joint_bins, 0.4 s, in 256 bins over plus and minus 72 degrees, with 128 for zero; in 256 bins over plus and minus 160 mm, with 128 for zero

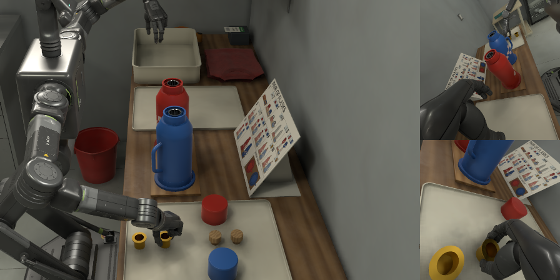R joints 74 89 -105 102 120 -33 -61, 352 -410 32, 0 0 -100, 65 76 0, 28, tips 15 24 124, 24 67 126, 6 68 125, -10 40 62, -21 39 56. L joints 96 89 -63 101 125 -95 -41, 324 405 371, 0 0 -100, -43 90 0, 76, tips 15 -1 124, 24 -92 125, 7 -93 125, -10 -40 65, -21 -39 60. Torso joints 317. Base. Camera 341 -1526 1181, 10 82 -57, 99 -9 4

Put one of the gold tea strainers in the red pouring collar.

129 129 129 129 126 126 131 35 128 129 129 128 128 128 128 128 128 128 129 125 128 128 126 128 128 128 128 128 128 128 202 128 128 128 128 128 128 128 128 128 128 128 128 128 128 128 128 128 128 128
